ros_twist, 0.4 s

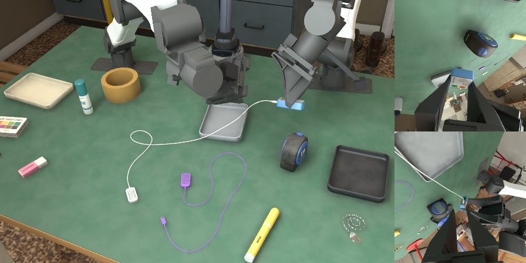R 324 99 133, -45 66 -60, -83 -5 56, 25. L 283 211 98, 35 -53 -77, 87 -12 48, 39. Camera 1048 245 682, -71 -24 -66, -26 96 -8

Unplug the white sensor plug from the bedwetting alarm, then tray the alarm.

right_twist: {linear: {x: -0.003, y: 0.065, z: -0.016}, angular: {x: 0.02, y: 0.56, z: -0.25}}
right_gripper: {position: 0.025}
left_twist: {linear: {x: 0.004, y: 0.018, z: 0.034}, angular: {x: -0.07, y: -0.34, z: 0.15}}
left_gripper: {position: 0.034}
